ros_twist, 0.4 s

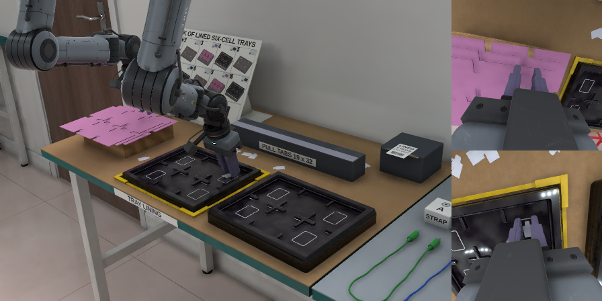R 238 -85 22, 27 0 -96, 0 -100 0, 18. L 268 299 101, 20 0 -98, 0 -100 0, 24. Base. Camera -727 -1087 732, 62 66 -42, 70 -71 -7

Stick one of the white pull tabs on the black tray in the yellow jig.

right_twist: {linear: {x: 0.002, y: -0.001, z: -0.010}, angular: {x: 0.01, y: -0.01, z: 0.00}}
right_gripper: {position: 0.024}
left_twist: {linear: {x: 0.000, y: 0.000, z: 0.000}, angular: {x: 0.00, y: 0.00, z: 0.00}}
left_gripper: {position: 0.024}
cmd_vel: {linear: {x: 0.000, y: 0.000}, angular: {z: 0.000}}
